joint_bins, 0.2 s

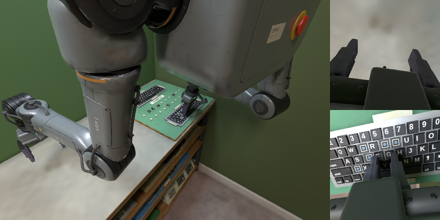R joints -21 -1 11 109 -32 -75 8, 334 -263 39, 19 5 -98, 23 -97 0, 22. L joints 5 2 22 94 1 -100 -23, 433 409 104, 0 0 -100, 0 -100 0, 94. Torso joints 594. Base. Camera -187 342 606, 62 -53 -58, -65 -76 0

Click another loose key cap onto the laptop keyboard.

128 127 129 129 127 126 128 81 128 128 128 128 128 128 128 255 128 128 128 128
